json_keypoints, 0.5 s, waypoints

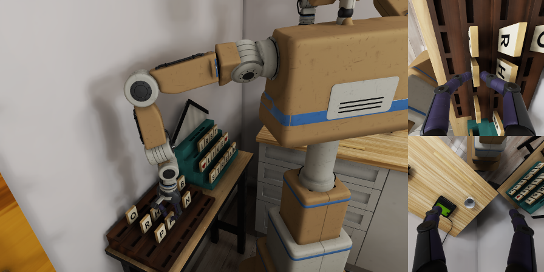R 397 -101 1304, 0 0 -100, 0 100 0, 126, tips 0 -74 146, 0 74 147. L 25 563 890, 8 11 -99, 61 78 13, 15, tips 0 16 146, 0 -16 147. Base. Camera -705 515 1646, 85 -12 -51, -18 -98 -6
{"right": {"points": [397.4, -100.6, 1423.8, 397.1, -174.0, 1303.9, 397.1, -27.9, 1303.6], "thumb": [0.0, -74.4, 146.1], "index": [0.0, 73.6, 146.7]}, "left": {"points": [15.2, 549.9, 1008.4, 35.7, 576.3, 891.9, 14.1, 549.0, 887.2], "thumb": [0.0, 15.8, 146.0], "index": [0.0, -15.9, 146.8]}, "base": [0.0, 0.0, 0.000]}

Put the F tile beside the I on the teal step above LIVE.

{"right": {"points": [397.0, -101.1, 1423.9, 396.7, -174.3, 1304.0, 396.7, -28.2, 1303.8]}, "left": {"points": [15.3, 549.6, 1008.0, 31.2, 570.4, 890.4, 18.9, 554.8, 887.7], "thumb": [0.0, 8.6, 144.5], "index": [0.0, -5.5, 144.3]}}
